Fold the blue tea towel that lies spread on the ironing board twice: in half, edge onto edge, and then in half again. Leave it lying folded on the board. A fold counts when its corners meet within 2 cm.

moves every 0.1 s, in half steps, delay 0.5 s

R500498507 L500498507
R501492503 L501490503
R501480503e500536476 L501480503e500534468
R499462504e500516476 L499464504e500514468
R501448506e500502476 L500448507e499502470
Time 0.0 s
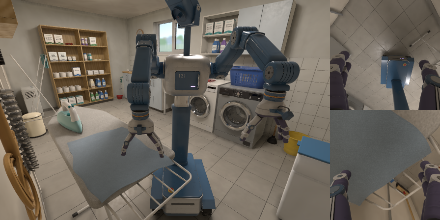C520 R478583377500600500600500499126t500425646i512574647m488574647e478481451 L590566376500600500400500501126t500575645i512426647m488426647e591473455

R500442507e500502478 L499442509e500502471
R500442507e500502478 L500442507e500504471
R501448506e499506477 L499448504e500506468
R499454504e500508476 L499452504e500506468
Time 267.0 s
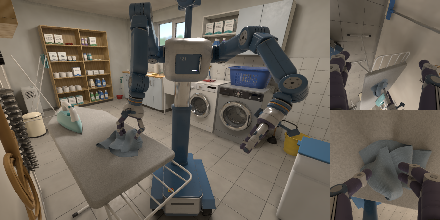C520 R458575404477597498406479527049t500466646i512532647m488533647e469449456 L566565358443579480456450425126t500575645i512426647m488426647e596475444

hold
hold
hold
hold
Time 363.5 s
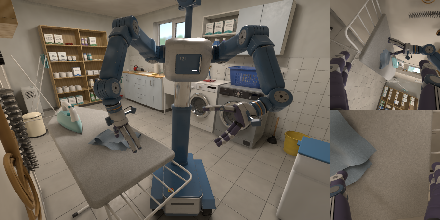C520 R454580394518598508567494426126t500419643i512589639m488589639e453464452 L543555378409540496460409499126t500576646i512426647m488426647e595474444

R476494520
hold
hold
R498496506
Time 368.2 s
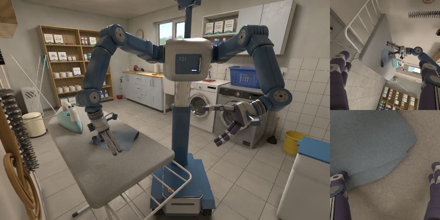C520 R434592402520598506567491426126t500420643i512589639m488589639e438473456 L543555378409540496460409499126t500576646i512426647m488426647e595474444

R472448481
R482466490
R492484502
hold
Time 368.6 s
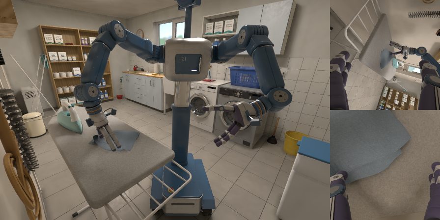C520 R433583400520598505567490427126t500420643i512589639m488589639e437468458 L543555378409541496459409499126t500576646i512426647m488426647e595474444

R496496509499502502500
hold
hold
hold
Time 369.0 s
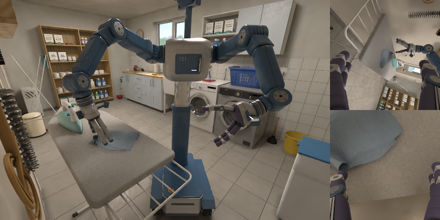C520 R429575395520598506567490427126t500420643i512589639m488589639e437467459 L543555378409541496459409499126t500576646i512426647m488426647e595474444

hold
R518514517
R538530526
R549540531
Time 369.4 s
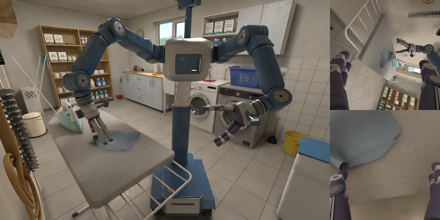C520 R429574395520598505567490427126t500420643i512589639m488589639e437467459 L543555378409541496459409499126t500576646i512426647m488426647e595474444

R549540528
R536540525
R523538520
R510534514
R502526511
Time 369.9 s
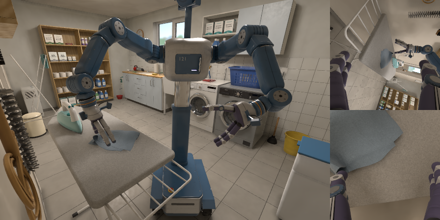C520 R435579398520598505567490427126t500420643i512589639m488589639e439466458 L543555378409541496459409499126t500576646i512426647m488426647e595474444

R499520509
R499514509
R500506507
hold
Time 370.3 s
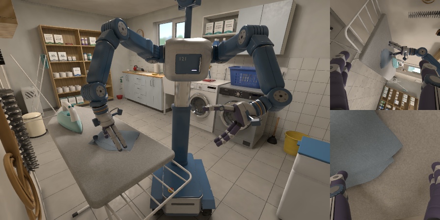C520 R442588401520598505567490426126t500420643i512589639m488589639e442469455 L543555378409541496459409499126t500576646i512426647m488426647e595474444

hold
hold
hold
R489498509
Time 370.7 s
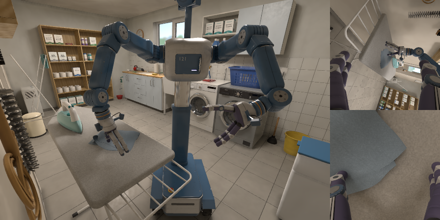C520 R442592401520598505567490426126t500419643i512589639m488589639e442471454 L543555378409541496459409499126t500576646i512426647m488426647e595474444

R483498510
R480498511
R479498510
R479498510
R479498510
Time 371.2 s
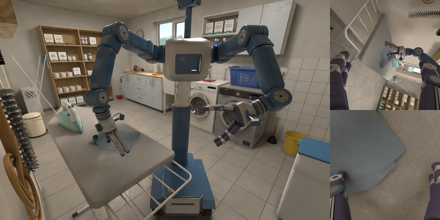C520 R442592402520598505567491427126t500419643i512589639m488589639e442471454 L543555378409541496459409499126t500576646i512426647m488426647e595474444

R479498510
R479498510
R479498510
R479498510
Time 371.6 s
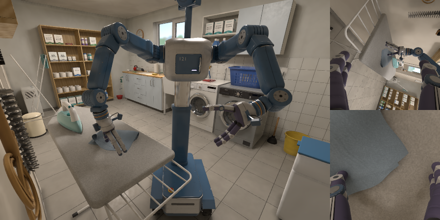C520 R439592402520598505567491426126t500420643i512589639m488589639e440472455 L543555378409540496460409499126t500576646i512426647m488426647e595474444

R480498511
R482498509
R487498508
hold
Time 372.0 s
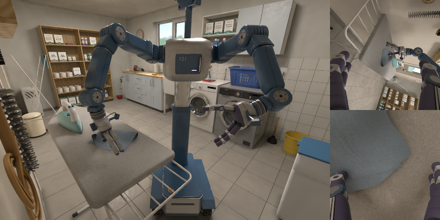C520 R436592403520598505567491426126t500420643i512589639m488589639e438472456 L543555378409540496460409499126t500576646i512426647m488426647e595474444

hold
hold
R497478508
R498460506
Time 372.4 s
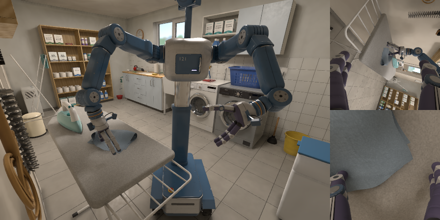C520 R433592404520598505567490426126t500420643i512589639m488589639e436473457 L543555378409540496460409499126t500576646i512426647m488426647e595474444

R497448505
R494446505
R492446504
R489448505
R488450504
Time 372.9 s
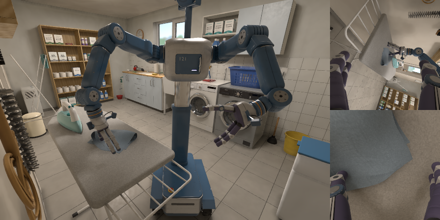C520 R433588403520598505567490426126t500420643i512589639m488589639e436470459 L543555378409541496459409499126t500576646i512426647m488426647e595474444

R488452504
R491468506
hold
hold
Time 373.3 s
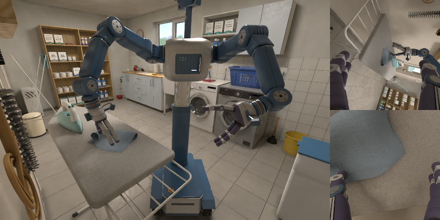C520 R432578403520598505567490427126t500420643i512589639m488589639e434464462 L543555378409540496460409499126t500576646i512426647m488426647e595474444

hold
R481498524501488503500t500515503i500473508m500473508
R466500542500476507500t500517503
R457500553499470509500i500476506
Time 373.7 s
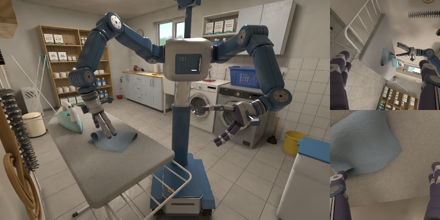C520 R431572402520598505567490427126t500420643i512589639m488589639e433461465 L543555378409541496459409499126t500576646i512426647m488426647e595474444

R456500554500470510500t500508500i500485501m500485501
R457500553502470508500i500487500m500488500
R458502551502470508500t500503500i500488500m500488500
R458500551500470510500t500503499i500487500m500488500
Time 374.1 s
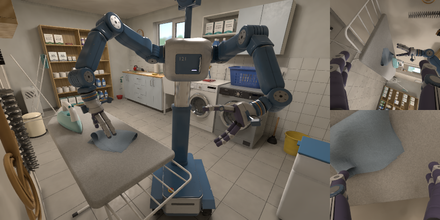C520 R429572405518598506573491433123t500431646i512571645m488571646e431460467 L543555378409540496460409499126t500576646i512426647m488426647e595474444

R457500556500470510500t500505499i500487500m500488500
R457498556502472508500t500508499i500489500m500489500
R461498553500474507500t500510500i500495500m500495500
R474498538501482506500t500511500i500497500m500496500
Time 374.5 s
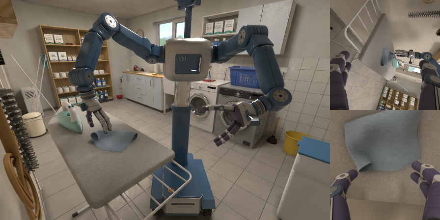C520 R420573414511599509587495450098t500439646i512554646m488554647e424460473 L543555378409541496460409499126t500576646i512426647m488426647e595474444

Rt500511500
R495494514t500502500m500499500
Rt500504501i500494500m500494500
Rt500504500i500499500m500499500
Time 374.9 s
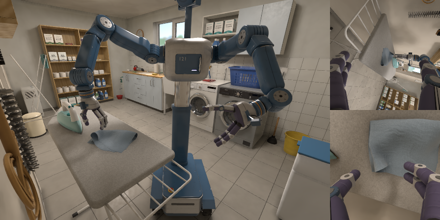C520 R412574422504600509595499470078t500446645i512541646m488542647e416461483 L543555378409540496460409499126t500576646i512426647m488426647e595474444

Rt500508500i500495500m500495500
Rt500503500i500502500m500501500
Rt500501500
Rm500502500
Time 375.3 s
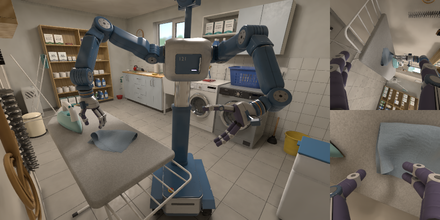C520 R411575424502599510596500473069t500454645i512539646m488540647e415462484 L543555378409541496460409499126t500576646i512426647m488426647e595474444

hold
hold
hold
hold
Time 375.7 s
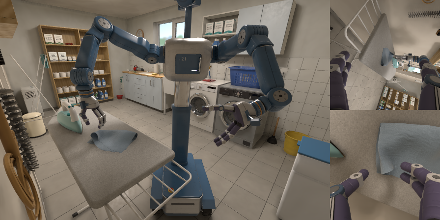C520 R411574424502599510596500473061t500460646i512538646m488538647e415462484 L543555378409541496459409499126t500576646i512426647m488426647e595474444

hold
R497496515
hold
R497494515
hold
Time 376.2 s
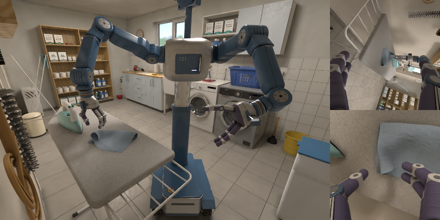C520 R411575424502599510596500473063t500459646i512539646m488539647e415462484 L543555378409541496459409499126t500576646i512426647m488426647e595474444

hold
R521496490501512498500t500494500i500506500m500506500
R544498467501522498500t500482500i500518500m500518500
R560500451504526498500t500472500i500529500m500529500
R563502451502526497500t500474501i500529500m500529500
R563502451502526497500t500482499
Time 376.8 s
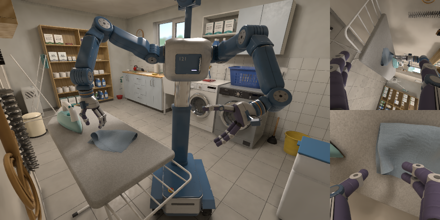C520 R411574424502599510596500473063t500459646i512539646m488539647e415462484 L543555378409541496459409499126t500576646i512426647m488426647e595474444

R559502453501526496500t500492499m500509499
R559502453501526496500t500495499
R561502450501528496500
R563500451501528496500t500499500
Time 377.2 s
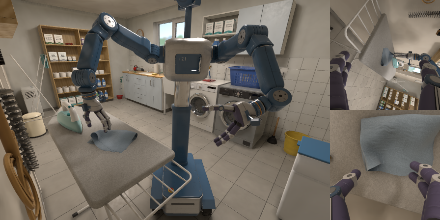C520 R422575414506599511591499458114t500434646i512565647m488565648e427460470 L543555378409541496459409499126t500576646i512426647m488426647e595474444

R561500450501526496500
R561502450501526496500
R556502453501526496500
R537500474501516496500
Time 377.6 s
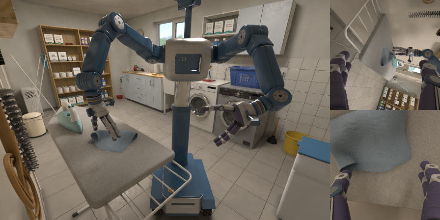C520 R435576402510599511581498442126t500424645i512574647m488574647e440462459 L543555378409541496459409499126t500576646i512426647m488426647e595474444

hold
R497496508500502500500
hold
hold
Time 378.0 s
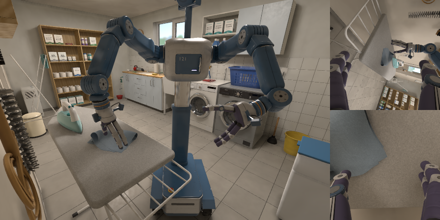C520 R447577391515598510569497428126t500425646i512574647m488574647e451467452 L543555378409541496459409499126t500576646i512426647m488426647e595474444

hold
hold
R497498505
hold
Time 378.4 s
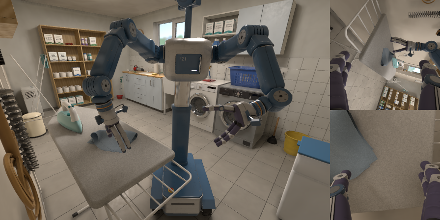C520 R449577389516598510567497426126t500425646i512574647m488574647e453468451 L543555378409541496459409499126t500576646i512426647m488426647e595474444

hold
hold
Rt500494497i500513494m500513494
R497496505i500515492m500516492
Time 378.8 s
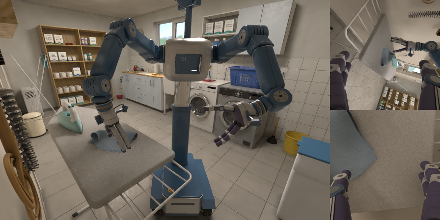C520 R449577389516598510567497426126t500425646i512574647m488574647e452468451 L543555378409541496459409499126t500576646i512426647m488426647e595474444

Ri500514493
Rt500498499
hold
hold
hold
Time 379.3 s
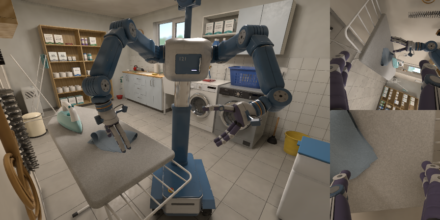C520 R449577389516598510567497426126t500421644i512582643m488583643e452468451 L543555378409541496459409499126t500576646i512426647m488426647e595474444

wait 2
R505516503
R513536499
R518546498
R517546500500500500500
R512540503
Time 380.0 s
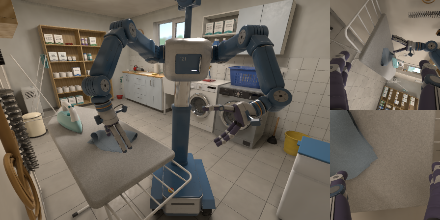C520 R449577389516598510567497426126t500419643i512590639m488590639e452468451 L543555378409541496459409499126t500576646i512426647m488426647e595474444

R507532507
R503524509
R502522511
R501518513503500499500
